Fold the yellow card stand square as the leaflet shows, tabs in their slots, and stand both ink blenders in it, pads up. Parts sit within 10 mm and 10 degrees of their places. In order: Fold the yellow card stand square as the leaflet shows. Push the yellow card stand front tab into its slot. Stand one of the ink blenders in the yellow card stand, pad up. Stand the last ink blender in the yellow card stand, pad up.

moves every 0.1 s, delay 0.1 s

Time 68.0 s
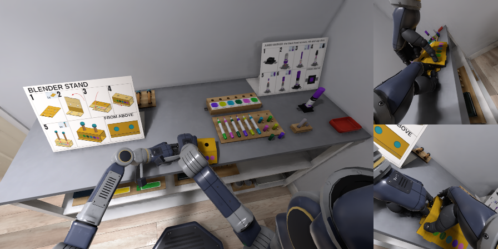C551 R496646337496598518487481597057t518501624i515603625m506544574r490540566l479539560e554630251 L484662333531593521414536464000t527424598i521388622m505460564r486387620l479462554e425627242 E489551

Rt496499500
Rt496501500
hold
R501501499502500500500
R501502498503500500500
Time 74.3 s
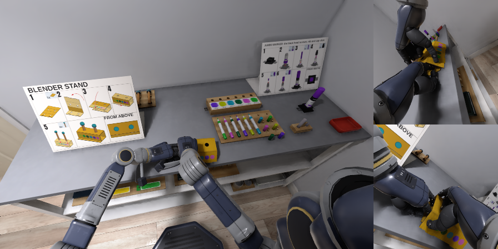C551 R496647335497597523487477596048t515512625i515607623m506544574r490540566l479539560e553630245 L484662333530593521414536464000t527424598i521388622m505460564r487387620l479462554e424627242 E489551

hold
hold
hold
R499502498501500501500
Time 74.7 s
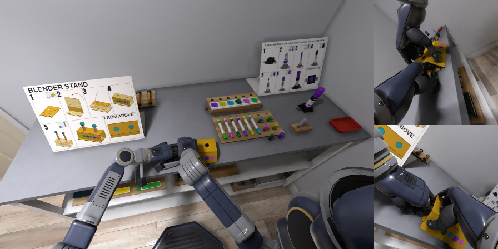C551 R496647334497597523487477596048t515513625i515607623m506544574r490540566l479539560e553630244 L484662333530593521414536464000t527424598i521388622m505460564r487387620l479462554e424627242 E489551

R499503496502500501500
R499504495503500500500
R499505495504500500500
R499506495504500501500
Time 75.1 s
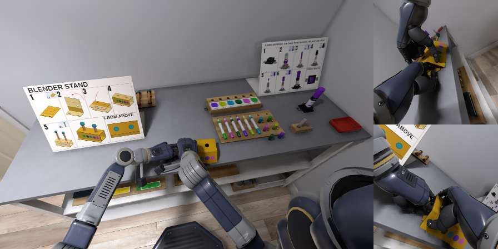C551 R496647334496596526487473595047t515514625i515608623m506544574r490540566l479539560e553629241 L484662333530593521414536464000t527424598i521388622m505460564r487387620l479462554e424627242 E489551

R499507495504500501500
R499507496504500501500t504509500
R499508497503500500500t504507500i500487505
hold
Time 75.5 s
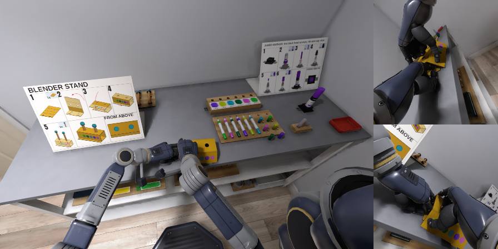C551 R496647333495595532487468594045t514517625i515610622m506544574r490540566l479539560e553628236 L484662333530593521414536464000t527424598i521388622m505460564r487387620l479462554e424627242 E489551

R499508498t504505500
Rt504504500i500485505
hold
R499507499500500500500t503503500i500489504
R499504501502500501500t501501500i500497501 L499508499497501505500
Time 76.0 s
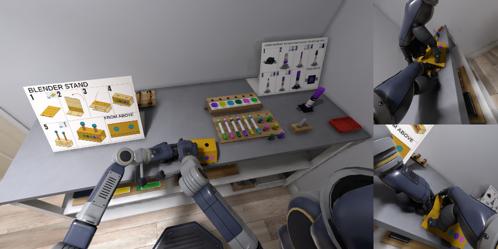C551 R496647333496594533487466593044t514518625i514611622m506544574r490540566l479539560e553628235 L484662333530593521414536464000t527424598i521388622m505460564r487387620l479462554e424627242 E489551

R499501502503501501500t500499500i500501500 L499508499496501506500
R499498502503501501500t500498501 L499507499496500507500
R500496502 L499507499496500507500
R500497502500500500500 L499507499496501507500
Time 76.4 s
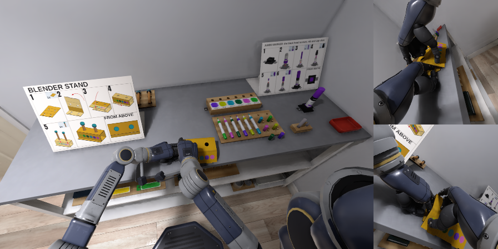C551 R496647333495593537488463592046t513516625i514611622m506544574r490540566l479539560e554628234 L484661333528594519413534463000t527424598i521388622m505460564r487387620l479462554e423626244 E489551

R500499502499501500500 L499507499496501507500
R501500502499501500500t502501500i500498501 L499507499496500507500
R501500502499501500500i500496502 L499507499496500507500
R501499502498501500500 L500507499496500507500
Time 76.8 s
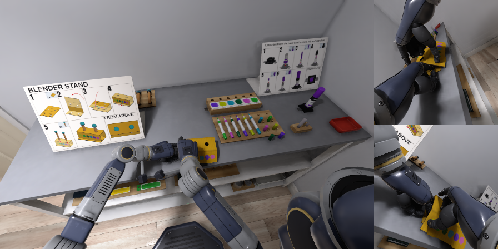C551 R496646334495593536489464593048t513514626i514611621m506544574r490540566l479539560e554628235 L484661333525595516412529462000t527424598i521388622m505460564r487387620l479462554e421625246 E489551

R500500502498500500500t502502500 L500507499496500507500
R500500502498500500500
R501500502498501500500
R501500502498501500500t503503499
